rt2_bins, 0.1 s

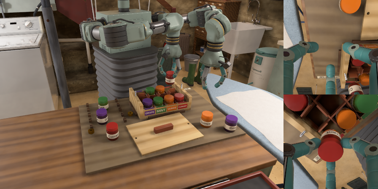R 413 47 151, 0 0 -100, -100 -3 0, 39, tips 0 -28 146, 24 14 146, -22 13 146. L 618 90 163, 0 0 -100, 29 -96 0, 50, tips 0 33 146, 29 -17 147, -28 -17 146. Base. Camera 1157 -578 549, -75 46 -47, 53 85 -1

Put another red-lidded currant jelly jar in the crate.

0 128 128 124 128 128 128 212 128 128 128 128 128 128 128 128 128 128 128 128 128 128 128 166 128 128 128 128 128 128 128 128 128 128 128 128
